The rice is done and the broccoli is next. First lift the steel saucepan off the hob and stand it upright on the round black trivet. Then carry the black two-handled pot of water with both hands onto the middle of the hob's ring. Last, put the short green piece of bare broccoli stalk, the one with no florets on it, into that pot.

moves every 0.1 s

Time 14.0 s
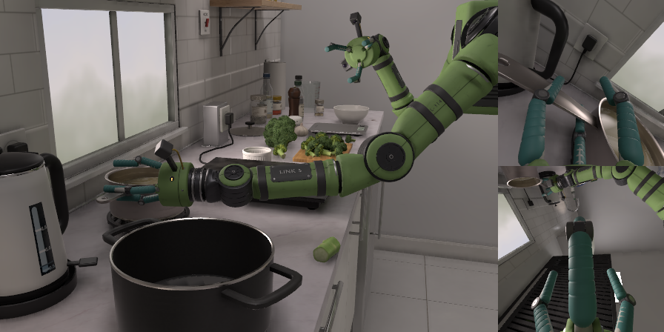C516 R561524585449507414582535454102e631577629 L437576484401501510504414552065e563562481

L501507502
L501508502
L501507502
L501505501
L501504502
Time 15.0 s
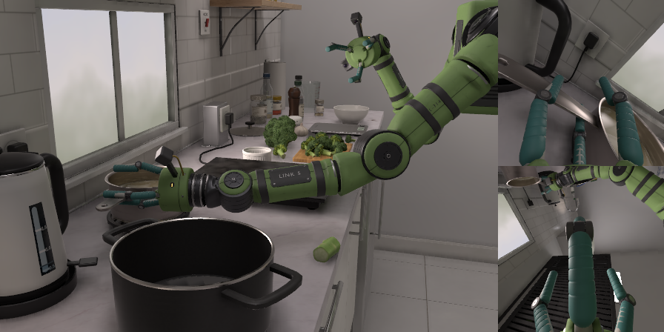C516 R561524585449507414582535454102e631578629 L437578484401501510505414550063e561562484

L502503505488500501500
L502503503485500502506
L501501502485501502500
L500501502487501502500
hold
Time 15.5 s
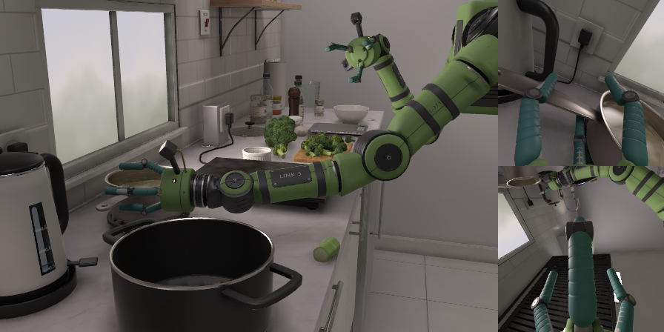C516 R561524585449507414582535454102e631578629 L437579486401500511507425566080e562562486

hold
hold
hold
hold
L508499498
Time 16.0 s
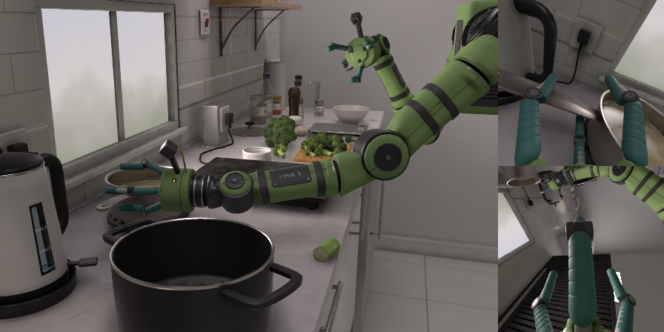C516 R561524585449507414582535454102e631578629 L437579486401500511508427568080e561562486

L518498496499499500500
L531498494
L539497493500499500497
L538495489505496498500
L531493485509491494495
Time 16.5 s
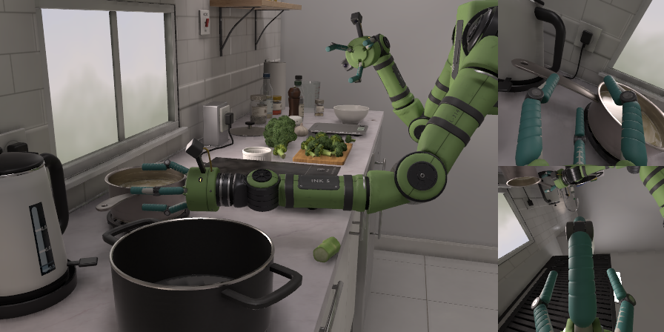C516 R562524585449507414582535454102e631578629 L450578483400502508504426567074e575571474

L520491482512487491500
L513492481513485490496
L508493480514484489500
L507492479514484489496
L506491478514484489500
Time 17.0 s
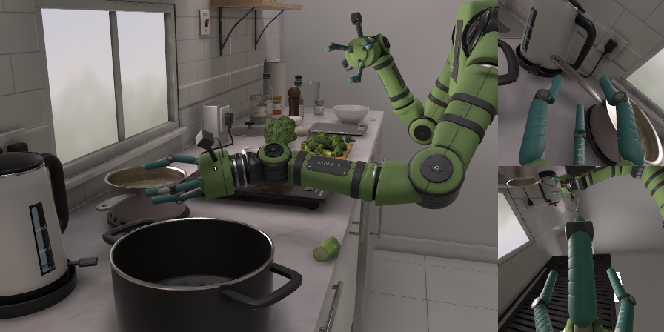C516 R561524585449507414582535454102e631578629 L456574475402518487478415548064e579566461

L507492479514485489495
L506492479514484489500
L506492480514484489495
L506492480513484489500
L506493480513484489493
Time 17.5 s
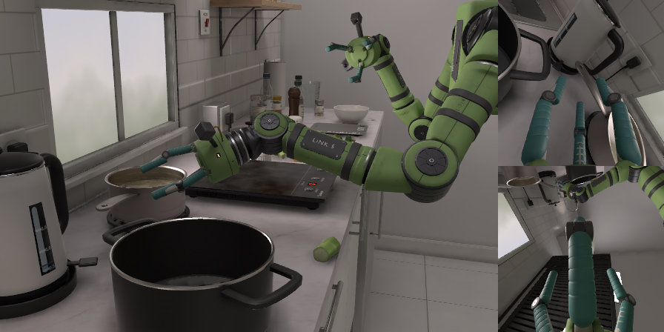C516 R561524585449507414582535454102e631578629 L459571467411535472458413525054e575563460

L505494479513484489500
L504496479514484489500
L502498480514484489500
L501500480514484490500
L498503480513485490500
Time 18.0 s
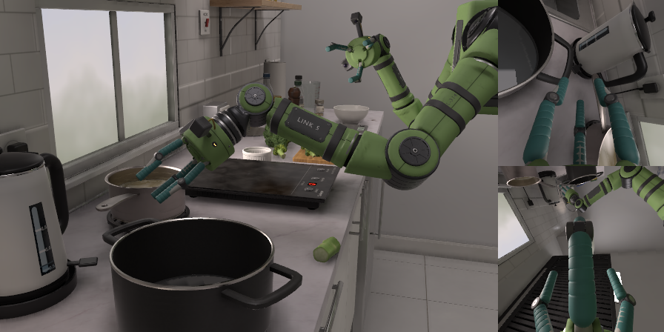C516 R561524585449507414582535454102e631578629 L460570457427557462441420492047e567559464

L495507482512486490500
L492510485510488492500
L491512490508491494500
L494509494
hold
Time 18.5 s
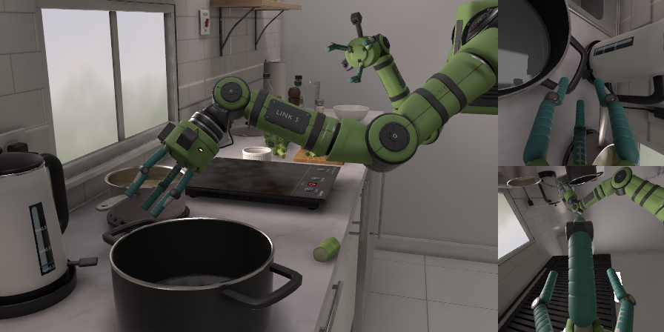C516 R561524585449507414582535454102e631578629 L457574452439569460436428474047e559553469

hold
L500499500500500500500
hold
hold
L495506497
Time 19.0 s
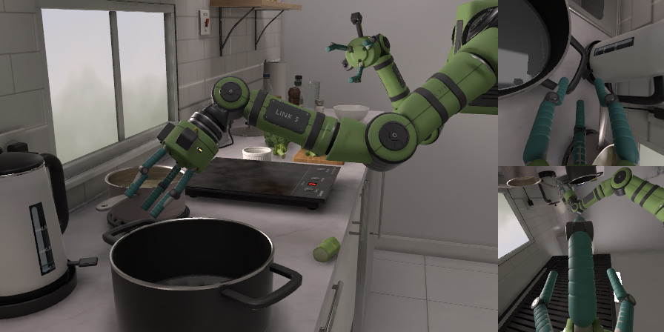C516 R561524585449507414582535454102e631578629 L457574452439569460435428474047e559553469

L490512494
L485518490
L483520489
L483519489
L486517491500500500492
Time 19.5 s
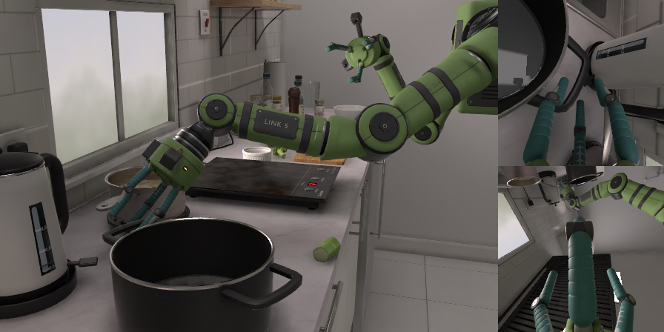C516 R561524585449507414582535454102e631578629 L451581448440569460435428473047e555549472

L490512494
L495507497500500500483
L498503498
L499501499500501501470
hold
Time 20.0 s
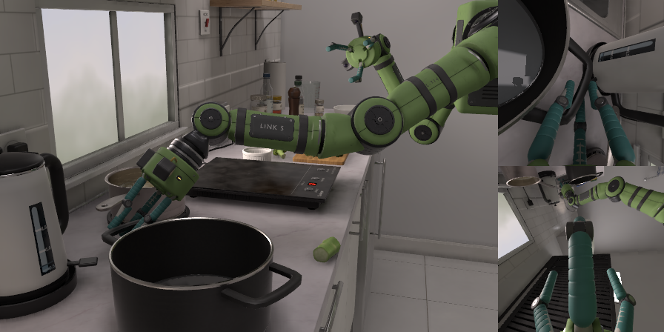C516 R562524585449507414582535454102e631578629 L449584446439569461435428474025e553546473

L499499500
hold
hold
hold
L503499503500500499500
